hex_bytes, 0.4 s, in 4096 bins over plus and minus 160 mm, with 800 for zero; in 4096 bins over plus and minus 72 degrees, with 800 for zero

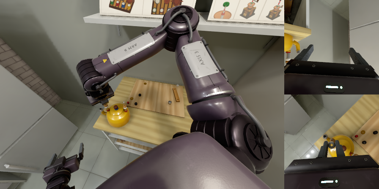R -222 424 338, -29 86 41, 81 -1 58, 22. L -380 563 110, -43 47 77, -89 -9 -44, 110. Base. Head -35 48. Camera 648, 0 74 67, 100 0 0

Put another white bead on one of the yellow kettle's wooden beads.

81D812814800800800FFF800800800800800800000800800800800800
